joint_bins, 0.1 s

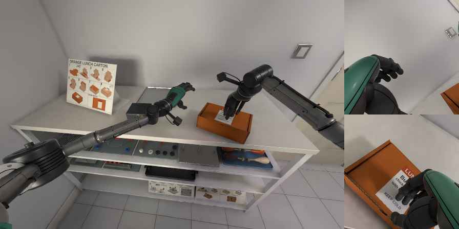R joints 72 35 -55 83 53 -86 48, 605 -164 1020, -17 13 -98, 97 -14 -19, 20, tips 15 29 125, 21 65 125, 4 65 126, -12 65 121, -28 67 109. L joints 59 36 -67 89 -45 -14 107, 665 16 1060, 70 -47 -53, -45 28 -85, 80, tips 15 1 124, 21 -94 125, 4 -94 125, -12 -94 122, -28 -96 107. Torso joints 300. Base. Head 9 33. Camera 120 14 1369, 79 12 -60, 15 -99 -1

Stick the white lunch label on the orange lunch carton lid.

122 144 134 143 131 134 121 130 128 123 128 128 132 128 128 132 128 128 129 128 128 134 128 128 128 128 128 128 128 128 212 128 128 128 128 128 128 128 128 128 128 128 128 128 128 128 128 128 128 128 128 128
